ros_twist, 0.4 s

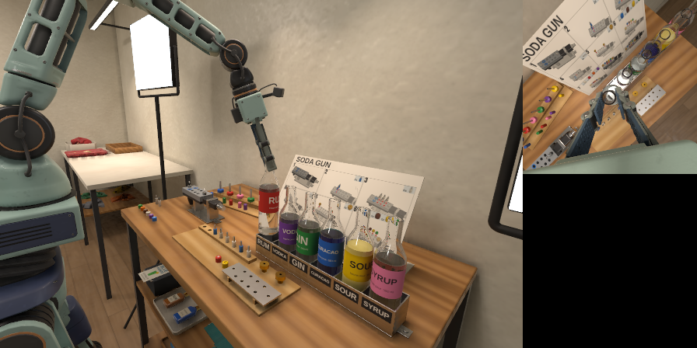R 530 -212 283, 29 -16 -94, -49 -87 0, 27. Base. Camera 63 -734 422, 63 74 -24, 77 -64 1

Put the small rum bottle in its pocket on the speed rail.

twist: {linear: {x: 0.026, y: -0.002, z: -0.002}, angular: {x: 0.00, y: 0.00, z: 0.01}}
gripper: {position: 0.000}
cmd_vel: {linear: {x: 0.000, y: 0.000}, angular: {z: 0.000}}
